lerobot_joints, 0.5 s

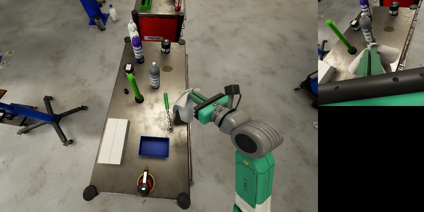R joints -83 -48 106 129 -104 67 -14, 455 -117 1279, 73 47 -50, 54 -84 -1, 3. Torso joints 363. Base. Camera 256 4 1651, 36 2 -93, 7 -100 0
{"j1.pos": -83.3, "j2.pos": -48.0, "j3.pos": 105.9, "j4.pos": 129.0, "j5.pos": -103.7, "j6.pos": 67.2, "j7.pos": -13.7, "grip.pos": 3, "t1.pos": 363.1, "forward.pos": 0.0, "left.pos": 0.0, "turn_left.pos": 0.0}

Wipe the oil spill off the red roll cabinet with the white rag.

{"j1.pos": -83.2, "j2.pos": -48.0, "j3.pos": 105.9, "j4.pos": 129.0, "j5.pos": -103.6, "j6.pos": 67.3, "j7.pos": -13.7, "grip.pos": 0, "t1.pos": 363.1, "forward.pos": 133.6, "left.pos": -0.1, "turn_left.pos": 0.0}
